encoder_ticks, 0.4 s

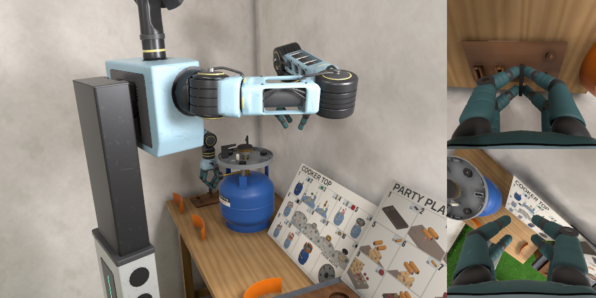R joints 86 46 -75 118 -99 91 -45, 461 -117 1161, 25 11 -96, 42 -91 0, 32, tips 19 -24 131, 19 24 131, -19 24 131, -19 -24 131. L joints 59 49 -107 58 93 -45 -1, 459 415 774, 0 0 -100, -98 21 0, 0, tips 19 8 130, 19 -8 131, -19 -9 131, -19 7 131. Torso joints 829. Base. Camera -391 -957 1466, 53 79 -31, 82 -57 -5
3028,2576,1190,3386,926,3078,1540,32,19,-24,131,19,24,131,-19,24,131,-19,-24,131,2720,2608,834,2708,3109,1536,2032,0,19,8,130,19,-8,131,-19,-9,131,-19,7,131,829,0,0,2048

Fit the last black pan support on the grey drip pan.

3028,2576,1190,3387,926,3078,1541,31,19,-23,132,19,23,131,-19,24,131,-19,-24,131,2762,2660,830,2793,3076,1507,2061,0,19,-6,123,19,16,117,-19,12,118,-19,-15,118,830,0,0,2048
